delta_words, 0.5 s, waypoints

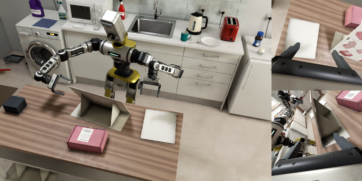R -486 1178 1382, 91 40 -9, -30 50 -81, 110. L 131 1143 1282, -12 87 -49, -97 0 23, 110. Base. Camera 1373, 2 65 76, 100 -3 0

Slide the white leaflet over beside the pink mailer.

R left 32 up 29 away 9 tipaway 0 close 1 L right 0 B500500500
